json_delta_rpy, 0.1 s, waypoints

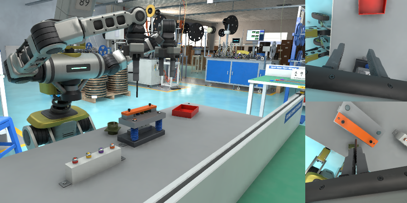R 439 30 1028, 0 0 -100, 74 -67 0, 5. L 383 284 1016, 0 0 -100, 100 0 0, 50. Base. Camera 1033 -564 1143, -63 74 -24, 75 66 2

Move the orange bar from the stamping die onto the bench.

{"right": {"position": {"x": -25.8, "y": -103.0, "z": 9.5}, "rotation": {"roll": -0.2, "pitch": 0.3, "yaw": -6.6}, "grip": 0.00}, "left": {"position": {"x": 28.5, "y": -96.7, "z": -22.5}, "rotation": {"roll": -0.3, "pitch": 0.0, "yaw": -0.1}}, "base": {"forward": -0.1, "left": -0.1, "turn_left": 0.0}}
